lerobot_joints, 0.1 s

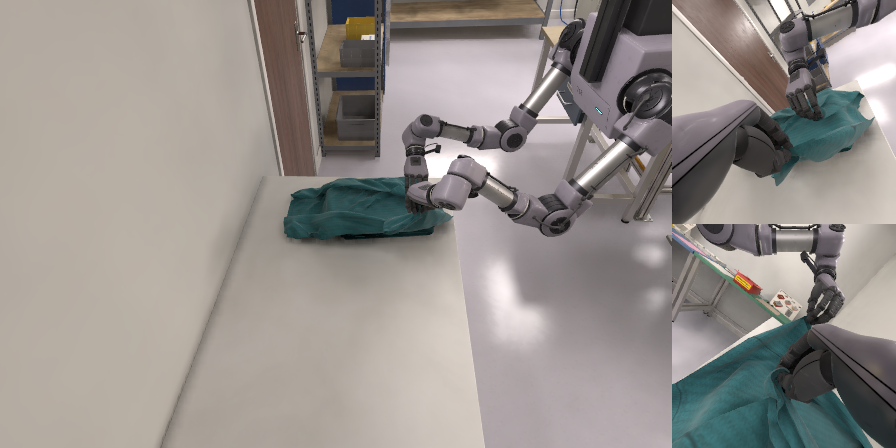R joints 27 -10 81 52 -93 -71, 542 3 924, 3 43 -90, 7 90 43, 0, tips 14 49 120, 22 59 126, 5 59 126, -11 52 122, -29 53 109. L joints 31 7 97 54 -101 -48, 568 170 1013, 7 -20 -98, -34 92 -21, 0, tips 14 -48 121, 21 -57 126, 5 -57 125, -11 -50 122, -29 -52 110. Torso joints 504. Base. Camera 793 1149 1868, 2 -74 -67, -100 2 -6
{"right_j1.pos": 27.2, "right_j2.pos": -10.1, "right_j3.pos": 81.1, "right_j4.pos": 52.2, "right_j5.pos": -93.2, "right_j6.pos": -70.7, "right_grip.pos": 0, "right_thumb_x.pos": 14.5, "right_thumb_y.pos": 48.9, "right_thumb_z.pos": 119.5, "right_index_x.pos": 21.5, "right_index_y.pos": 59.4, "right_index_z.pos": 125.8, "right_middle_x.pos": 5.0, "right_middle_y.pos": 59.0, "right_middle_z.pos": 126.2, "right_ring_x.pos": -11.2, "right_ring_y.pos": 51.8, "right_ring_z.pos": 121.9, "right_little_x.pos": -29.2, "right_little_y.pos": 52.6, "right_little_z.pos": 109.3, "left_j1.pos": 31.2, "left_j2.pos": 7.0, "left_j3.pos": 96.8, "left_j4.pos": 53.6, "left_j5.pos": -100.8, "left_j6.pos": -48.2, "left_grip.pos": 0, "left_thumb_x.pos": 13.8, "left_thumb_y.pos": -47.6, "left_thumb_z.pos": 121.1, "left_index_x.pos": 21.3, "left_index_y.pos": -56.8, "left_index_z.pos": 125.7, "left_middle_x.pos": 5.0, "left_middle_y.pos": -56.9, "left_middle_z.pos": 125.0, "left_ring_x.pos": -11.0, "left_ring_y.pos": -50.0, "left_ring_z.pos": 121.8, "left_little_x.pos": -29.1, "left_little_y.pos": -51.9, "left_little_z.pos": 109.6, "t1.pos": 504.0, "forward.pos": 0.0, "left.pos": 0.0, "turn_left.pos": 0.0}

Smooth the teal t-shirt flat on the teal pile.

{"right_j1.pos": 27.2, "right_j2.pos": -10.3, "right_j3.pos": 81.0, "right_j4.pos": 52.2, "right_j5.pos": -93.1, "right_j6.pos": -70.8, "right_grip.pos": 0, "right_thumb_x.pos": 20.7, "right_thumb_y.pos": 76.8, "right_thumb_z.pos": 101.7, "right_index_x.pos": 19.5, "right_index_y.pos": 33.6, "right_index_z.pos": 113.9, "right_middle_x.pos": 5.0, "right_middle_y.pos": 44.6, "right_middle_z.pos": 119.3, "right_ring_x.pos": -11.3, "right_ring_y.pos": 51.7, "right_ring_z.pos": 121.5, "right_little_x.pos": -29.5, "right_little_y.pos": 52.7, "right_little_z.pos": 109.3, "left_j1.pos": 31.3, "left_j2.pos": 7.2, "left_j3.pos": 96.8, "left_j4.pos": 53.7, "left_j5.pos": -100.9, "left_j6.pos": -48.2, "left_grip.pos": 0, "left_thumb_x.pos": 21.0, "left_thumb_y.pos": -79.8, "left_thumb_z.pos": 100.1, "left_index_x.pos": 19.3, "left_index_y.pos": -32.2, "left_index_z.pos": 113.7, "left_middle_x.pos": 5.0, "left_middle_y.pos": -44.4, "left_middle_z.pos": 119.0, "left_ring_x.pos": -11.2, "left_ring_y.pos": -50.6, "left_ring_z.pos": 121.8, "left_little_x.pos": -29.3, "left_little_y.pos": -51.8, "left_little_z.pos": 109.6, "t1.pos": 504.0, "forward.pos": 0.0, "left.pos": -2.6, "turn_left.pos": 0.0}
